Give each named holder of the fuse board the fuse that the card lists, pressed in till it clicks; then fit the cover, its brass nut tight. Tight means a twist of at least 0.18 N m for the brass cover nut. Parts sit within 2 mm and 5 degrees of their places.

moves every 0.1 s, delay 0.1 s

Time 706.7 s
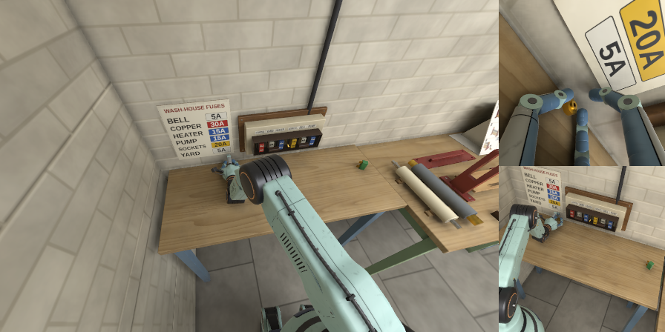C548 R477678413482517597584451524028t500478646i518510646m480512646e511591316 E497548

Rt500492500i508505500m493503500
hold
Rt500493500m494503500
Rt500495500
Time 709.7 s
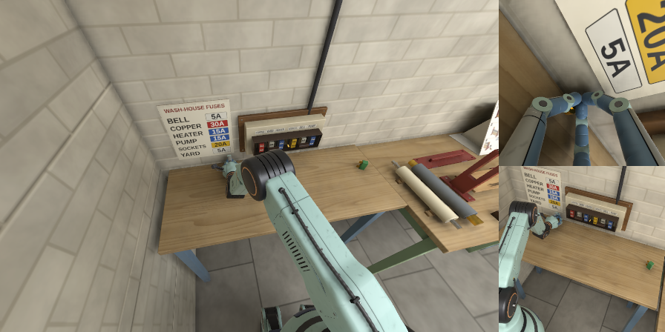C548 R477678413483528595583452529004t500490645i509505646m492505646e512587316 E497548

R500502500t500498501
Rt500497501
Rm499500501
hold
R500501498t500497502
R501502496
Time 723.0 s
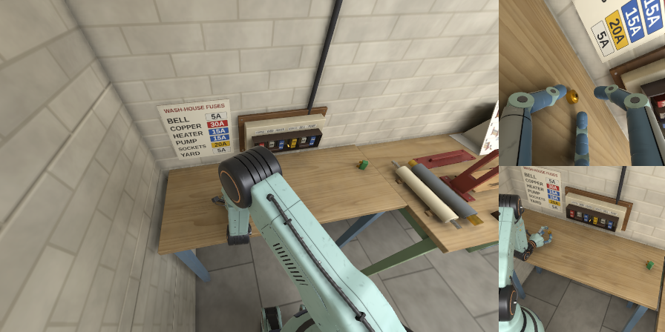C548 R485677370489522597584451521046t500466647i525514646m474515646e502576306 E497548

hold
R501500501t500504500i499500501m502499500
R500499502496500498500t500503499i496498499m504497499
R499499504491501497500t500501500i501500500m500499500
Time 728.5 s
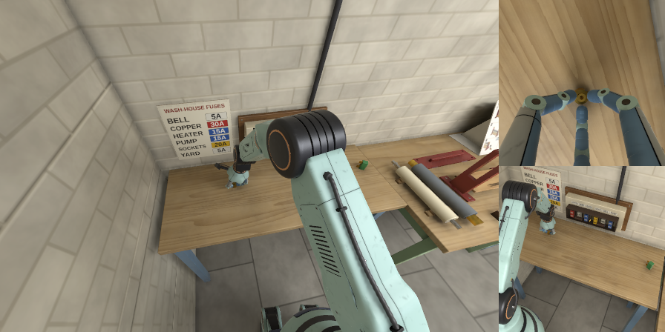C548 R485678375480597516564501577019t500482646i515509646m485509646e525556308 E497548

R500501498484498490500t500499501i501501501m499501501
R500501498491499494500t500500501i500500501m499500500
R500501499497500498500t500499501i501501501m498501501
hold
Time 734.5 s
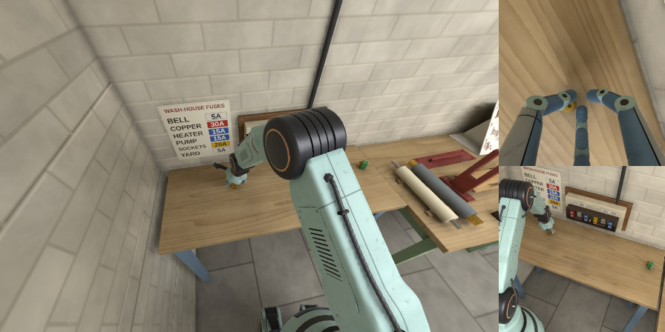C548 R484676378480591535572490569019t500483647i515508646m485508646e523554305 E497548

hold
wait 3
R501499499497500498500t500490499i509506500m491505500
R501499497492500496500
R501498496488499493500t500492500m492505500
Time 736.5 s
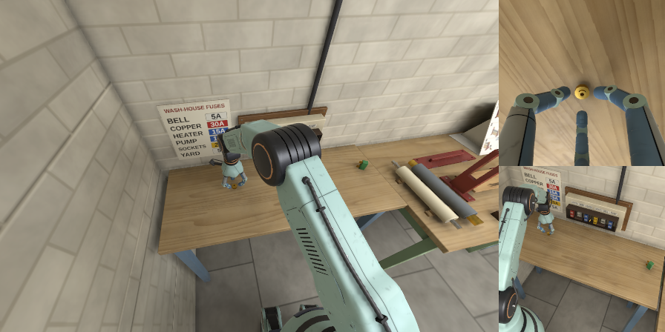C548 R485675374501600499570500572040t500472647i524514647m476514646e518565310 E497548

R500508500
R500509500
R500509500
R500509500
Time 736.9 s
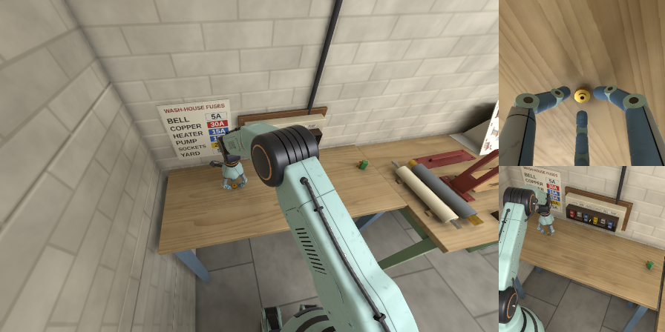C548 R485678374501600499570500572040t500472647i524514647m476514646e518567311 E497548

R500507500
R500504500
hold
hold
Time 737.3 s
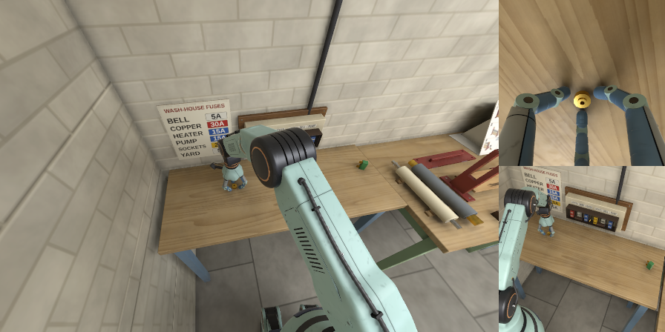C548 R485681374501600499570500572040t500472647i524514647m476514646e518568312 E497548

Rt500505500i496497500m504498500
hold
Rt500502500i499499500m502499500
Rt500504498i495497498m505497498
Rt500508497i491495496m509495496
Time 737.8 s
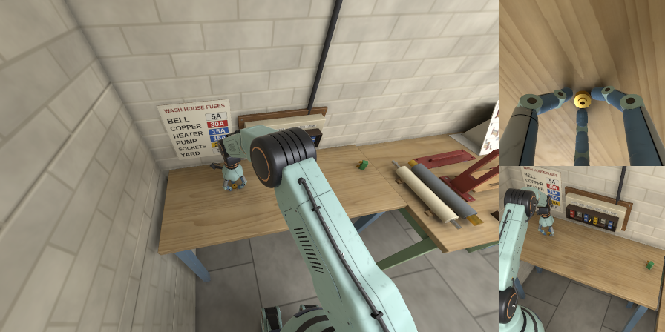C548 R485681374500600499570500572033t500476647i521512647m479513646e518568312 E497548

Rt500508497i490495496m509494496
hold
Rt500504499i495497498m505497498
hold
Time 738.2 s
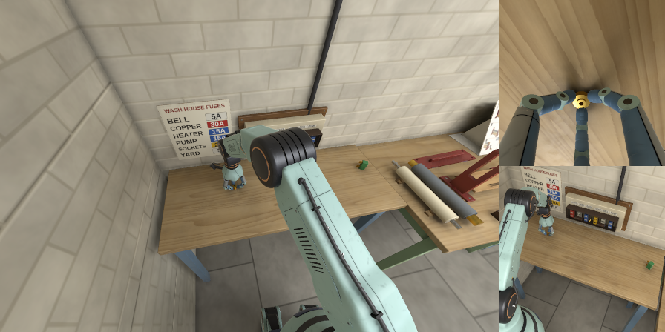C548 R485681374501600499570500572021t500481645i516509644m484509644e518568312 E497548

Rm506497498
hold
Rt500504498
hold
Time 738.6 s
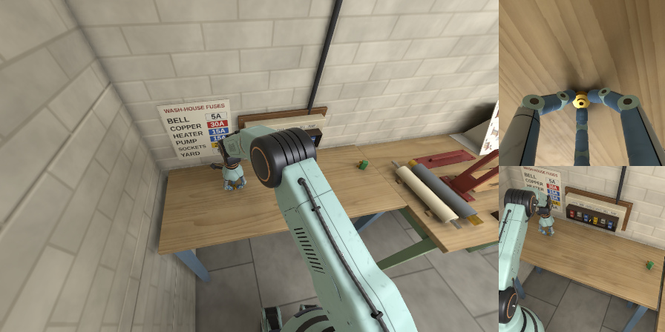C548 R485681374501600499570500572021t500481645i516509644m484509644e518568312 E497548

R500499501m505497498
R500498501
R500496500
R500493500
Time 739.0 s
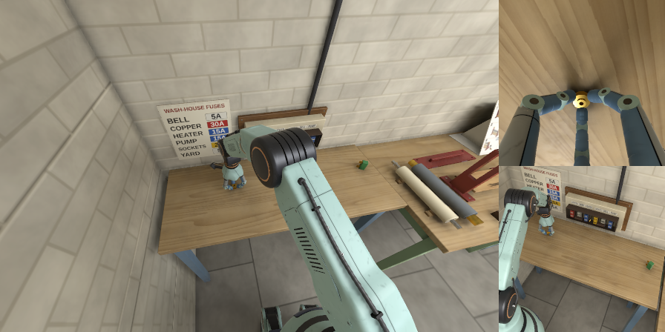C548 R485681374501600499570500572021t500482645i516509644m484509645e518568312 E497548

R500490500501500501500
R500489502502500502500
R499490506506500505500
R498494511512501510500
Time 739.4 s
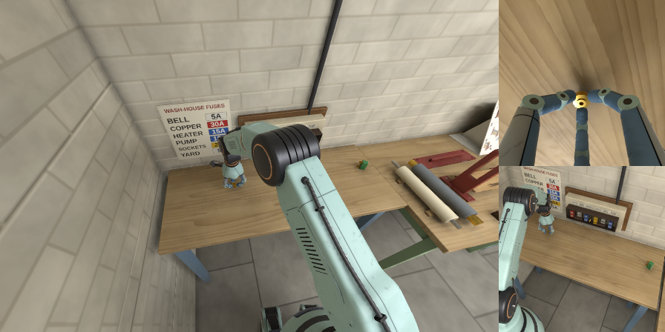C548 R485677375499600501570500572021t500482645i516509644m484509645e519565310 E497548

R498498514516501512500
R498499515518502512500
R497499515519502511500
R497499515519502510500
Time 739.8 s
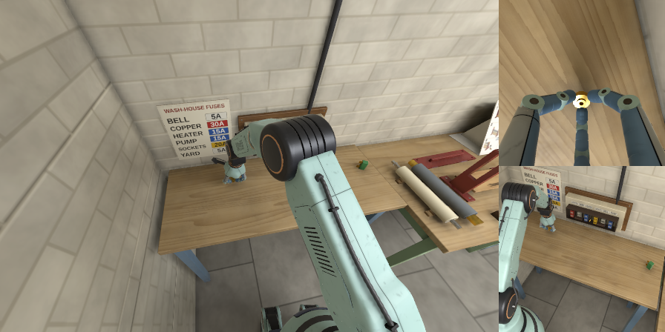C548 R483676381484596522571496570021t500482645i516509644m484509645e523558308 E497548

R497500516520502508500
R496500516521503507500
R495500515522503506500
R496501515522503505500
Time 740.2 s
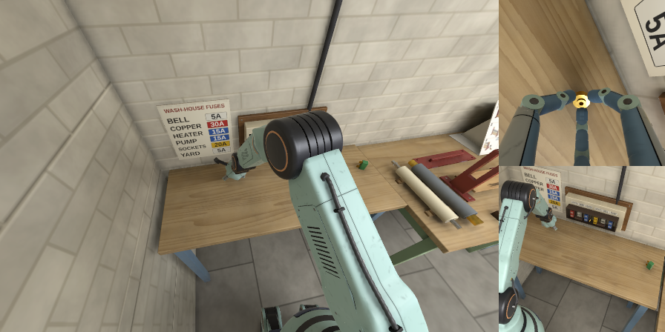C548 R482675388474583550575485565021t500482645i516509644m484509645e523557307 E497548

R497502516523504504500
R496501516523504503500
R495501516524504502500
R494502516525505501500
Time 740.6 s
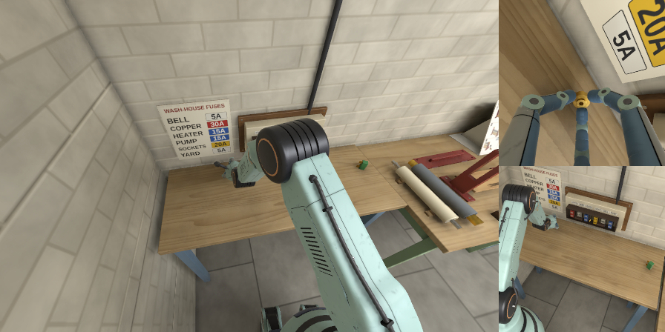C548 R480675396473560575579469553021t500481645i516509644m484509645e520563309 E497548

R495503516525505501500
R495502515524505501500
R496503513521505500500
R496504512515504500500
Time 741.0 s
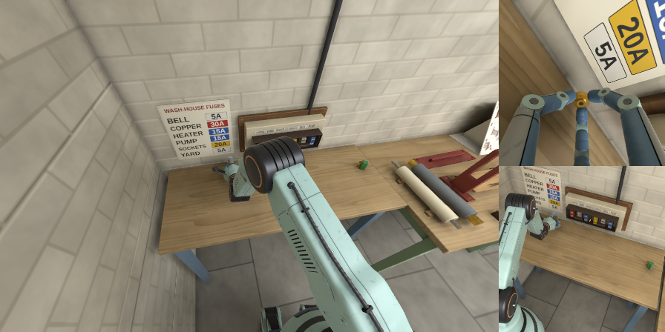C548 R479674404479530593583455534021t500481645i516509644m484509645e514577313 E497548

R497505511508502500500
R498505511
R498505510
R498505510501500500500
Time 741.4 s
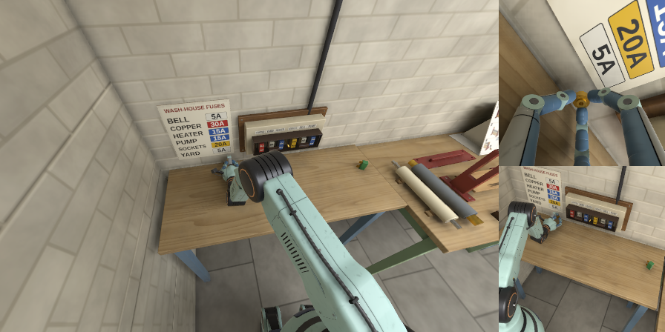C548 R478676409482517597583450524021t500481645i516509644m484509645e511588315 E497548

R498505508
R499503506
R499501504
hold
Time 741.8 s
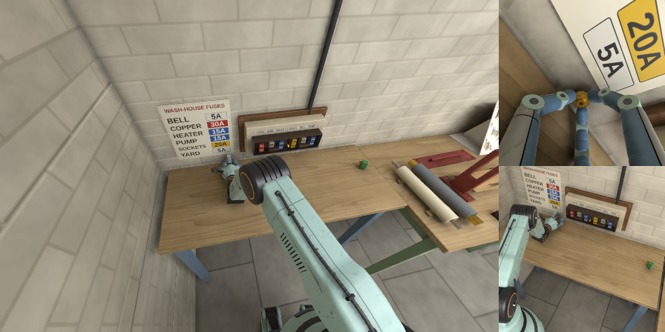C548 R477677413483516597583450523021t500481645i516509644m484509645e511592316 E497548

hold
hold
Rm506497497
R500500501
R500500503
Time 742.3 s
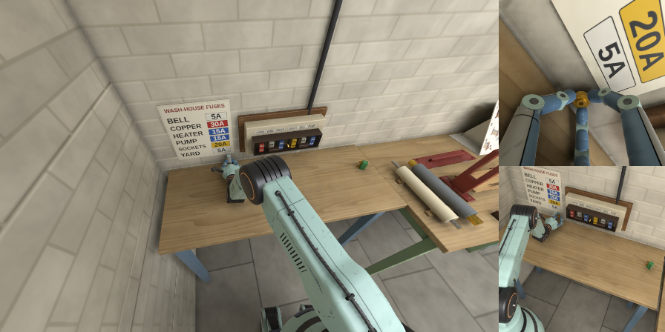C548 R477678413482516597583450524021t500481645i516509644m484509645e511592316 E497548

R499501504
R499501503
hold
hold
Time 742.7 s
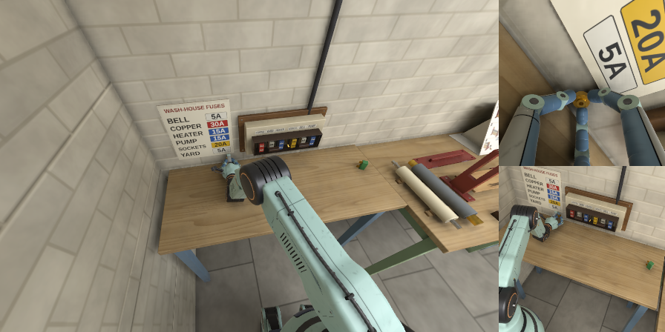C548 R476678415482516597583450524021t500481645i516509644m484509645e511592316 E497548

Rt500502499i498499499m503498498
Rt500501500i499500500m501500500
Rt500498500i502501500m498501500
Rt500496500i503502500m497502500
Ri503502500
Ri502501500m498501500
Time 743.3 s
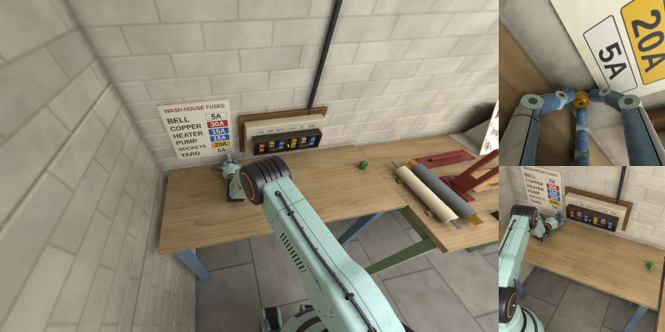C548 R476678415482517597583450524025t500479645i517510645m482510645e511592316 E497548

hold
hold
hold
hold
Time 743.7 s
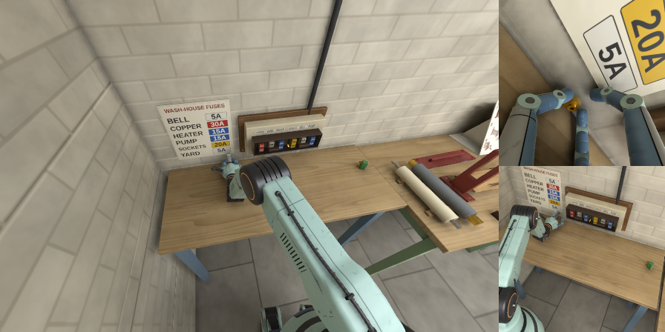C548 R476678415482517597583450524029t500477645i519511644m480512645e511592316 E497548

hold
R500500500t500496501i504502501m497502501
R501500498t500495501i505503501m496502501
R501499497t500495501i505503502m496502501
R501498496i505503502m497502501
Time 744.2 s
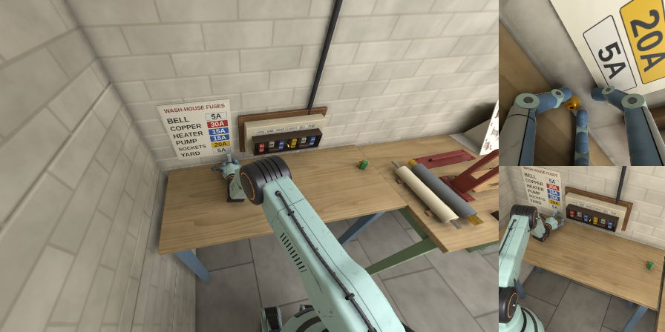C548 R477678414483516597583450523036t500473646i522512645m478513645e511592316 E497548

R500495496t500498501i504503502
R500493497501500501500t500505501i497499501m504498501
R501492498t500511500i490494500m509494500
R501494500501500500500t500513500i489494500m510494500
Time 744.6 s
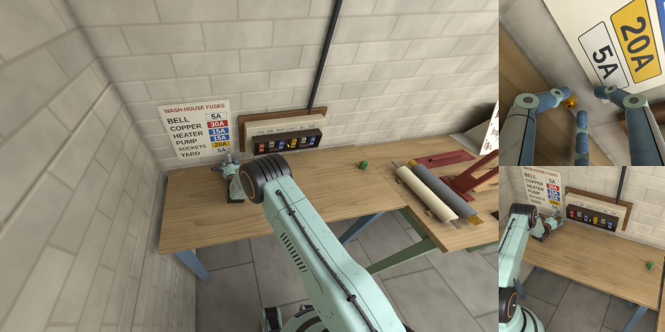C548 R477675412482516597584451523037t500474647i524514647m477513647e511590316 E497548

R500497501t500512500i489493500m510494500
Rt500507497i492495496m508495496
R500500501501500500500t500504500i496497500m504498500
R500500501t500508497i490495495m509495496
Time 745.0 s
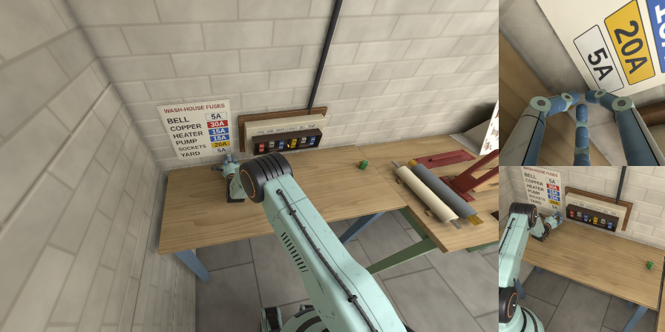C548 R477674413482515597584450523009t500488646i511506645m489506645e511589316 E497548

R500501502t500516492i481489488m518490489
R499502503t500502499i497498499m502499499
R499504503501500500500t500495502i504503503m496502503
R500504504
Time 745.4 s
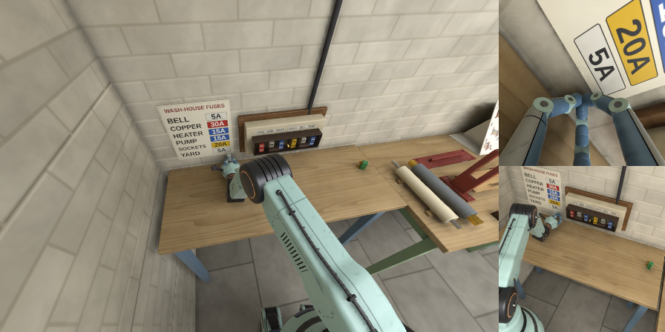C548 R477675414482514597584450522000t500492645i507504644m493504644e511590316 E497548

R500504503i503502502
R500504501
R500504500
hold
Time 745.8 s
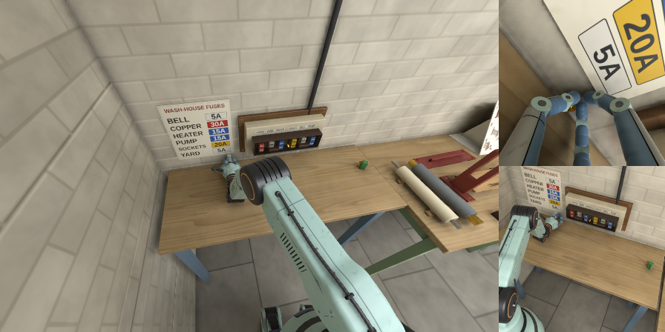C548 R477676414482513598584450522007t500488646i510506646m490506646e511593316 E497548

R500502500i501500500
Rm499500500
hold
Rt500500501
hold
R500501499
R501501498
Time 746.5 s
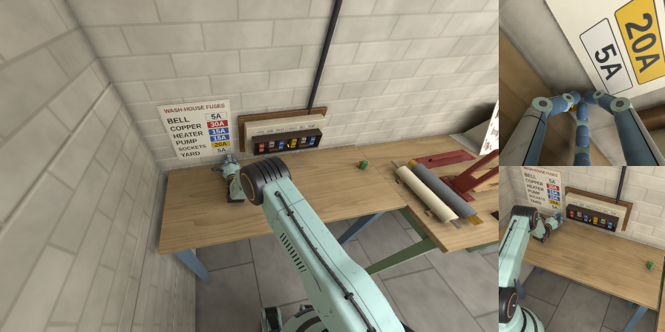C548 R477677414482513598584450522008t500489647i510506646m490507646e511593316 E497548

R501501496t500499500m499499500
R501501495
R501501494
R501500494
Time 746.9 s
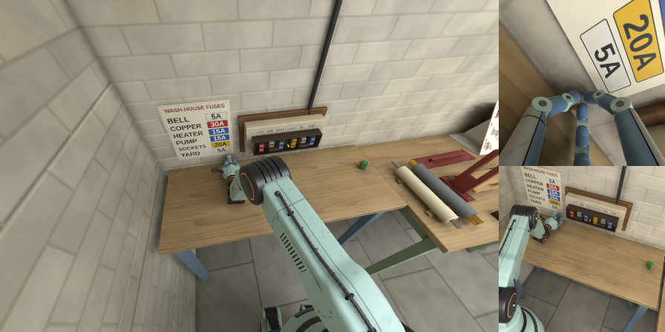C548 R477677413482513598584450522009t500488647i510506646m489507647e511592316 E497548

R501500493m500498500
R501499493
R501498493
R501497494499500500500m501500500
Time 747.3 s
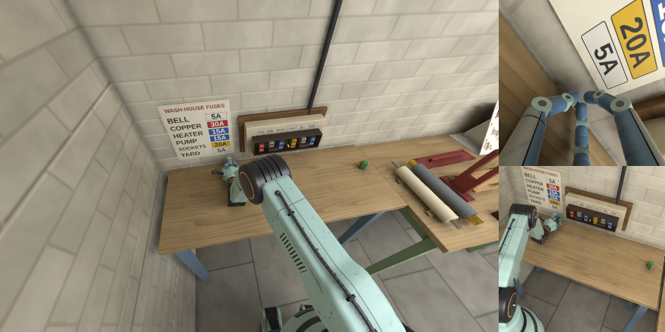C548 R477676410482513597584450522009t500488647i510506646m489505647e511591316 E497548

R501496495498500500500
R501496496498500500500
hold
hold
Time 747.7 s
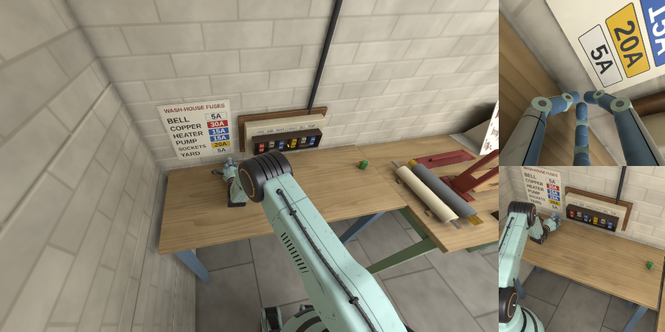C548 R478675408482516597584450523008t500488647i510506646m490505647e511587315 E497548

hold
hold
R500501502498500500500
R499502505496500499500
R499502508495500499500
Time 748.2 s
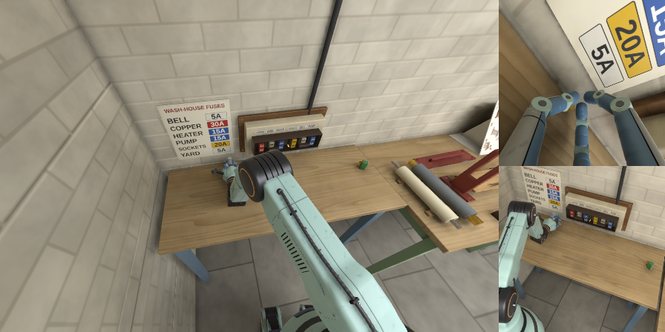C548 R478675408482518597584451524008t500488647i510506646m490505647e511587315 E497548

R499503509494500499500
R500504508495500499500
R500505506497500499500
R500505503
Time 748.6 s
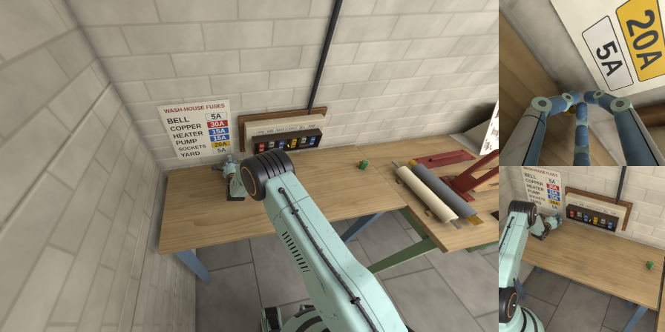C548 R477677412483525595583451528008t500488647i510506646m490506647e512586315 E497548

R500504500499500500500
R501503498
R501502497m499500500
R502502494499500500500
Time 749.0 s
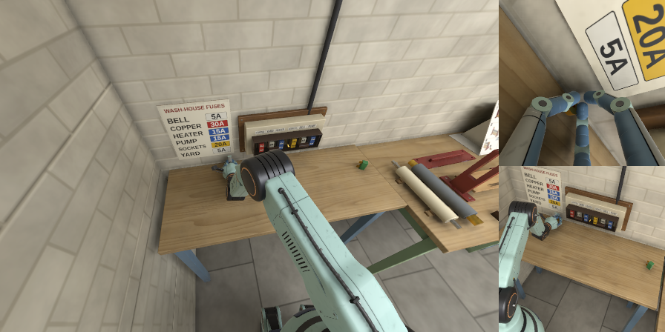C548 R477678412483525595583452528007t500488647i510506646m491506647e512587316 E497548

R502502492
R502502492
R501502494499500499500m498499500
hold
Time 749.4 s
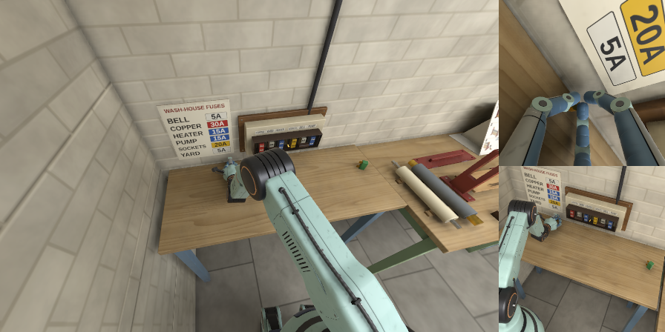C548 R478678409483526595583452528007t500489646i510506646m491507646e512585315 E497548

Rm497499501
hold
Rm496498501
hold
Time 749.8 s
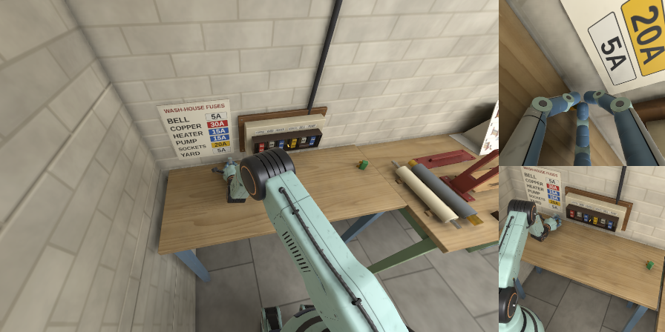C548 R478678409483527595583451529007t500489646i510506646m491507646e512585315 E497548

Rm496498501
R501501500t500498500
R500500500t500498501
R500499500
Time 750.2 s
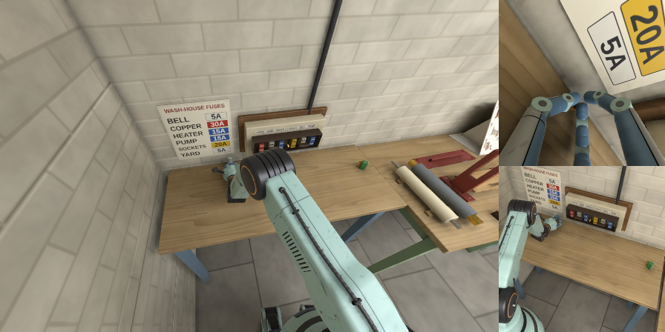C548 R478678409483527595583451529008t500488646i510506646m490506646e512585315 E497548

R500498501t500498501
R500496501t500499500
R500494501t500495499i505503500m493502500
R500494500499500500500t500485499i514508500m487509500
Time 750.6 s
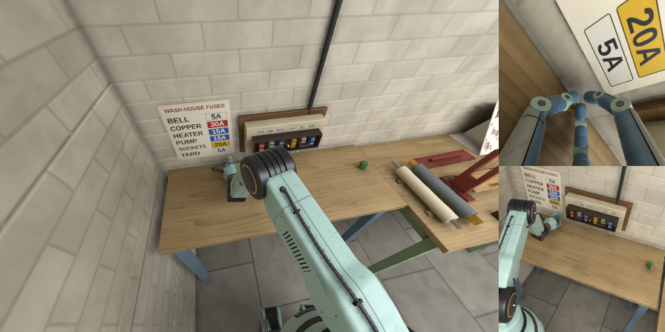C548 R478677409483527595583451529010t500486647i511506646m487505647e512584315 E497548

R500494499497500500500t500486500m489509500
R499494500495500499500
R499496501493500498500
R499498500493500498500
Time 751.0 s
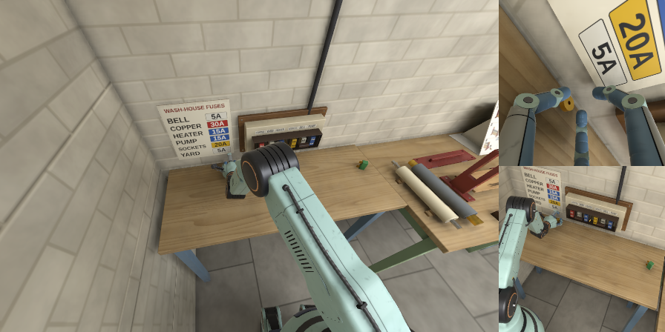C548 R478675409483532593582452531039t500472647i523513646m476513647e513580314 E497548

R500498500493500499500
R500498500494500499500
R500498500496500500500
hold
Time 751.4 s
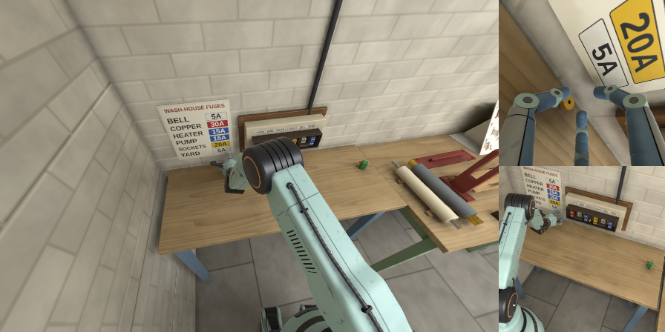C548 R478674409484541590581454536041t500472647i524514647m475514647e514575313 E497548

hold
R500502502498501499500t500501500i499500500m502499500
R500504504497502499500t500506498i493496498m508496497
R500506505495503499500t500501500i499500500m502499500
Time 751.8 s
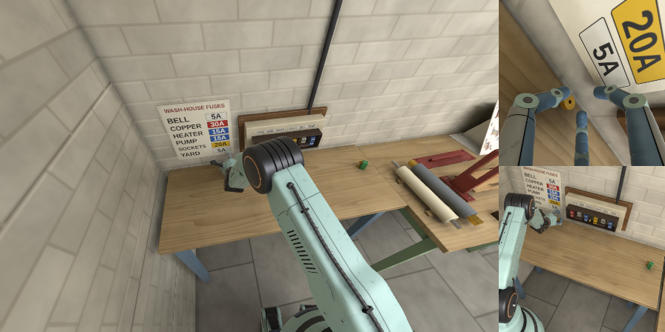C548 R478674409485543589581455536039t500472647i524514646m476514647e514575313 E497548

R499508505494504499500t500507498i492495497m509495497
R499508504496503499500t500499501i502501501m497501501
R499508503498501500500
R500505502
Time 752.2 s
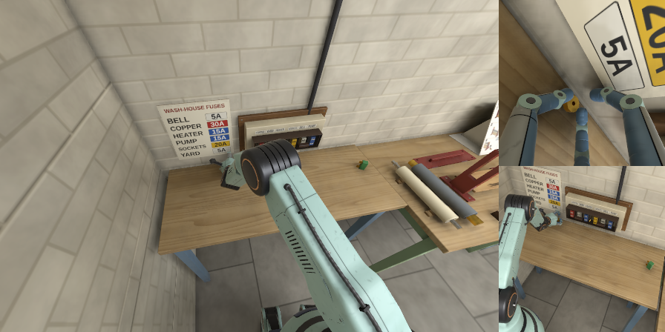C548 R478678411489549587582456535028t500477646i519511645m482510645e513577313 E497548

R500504501499500500500
hold
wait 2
Rt500502499i497499499m503499499
Rt500506498i493496498m507497498
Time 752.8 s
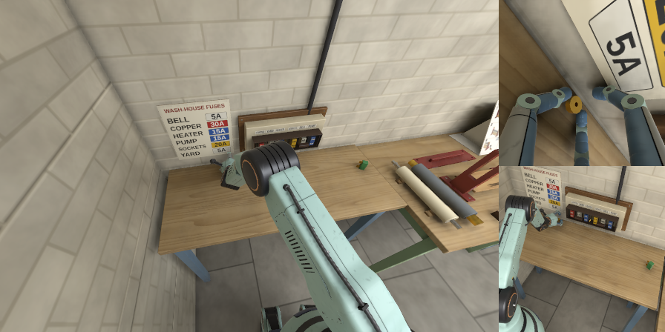C548 R478679412489550586583456536036t500475647i522513647m477513646e513578313 E497548

Rt500502499i498499499m502499499
Rt500504499i496497498m504497498
Rt500504499i496498498m504497498
hold
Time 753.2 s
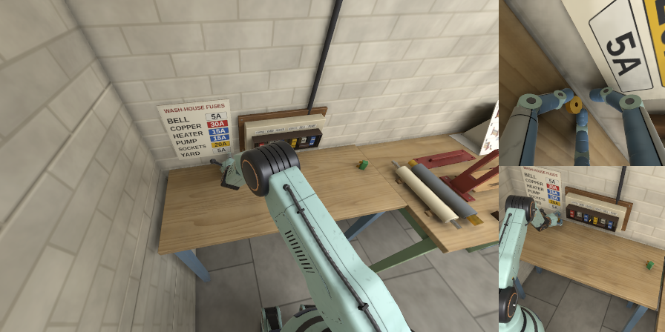C548 R478679412489550586583456536027t500478646i518510645m481511645e513578313 E497548

hold
Ri499499500m504497499
Rt500503499
hold
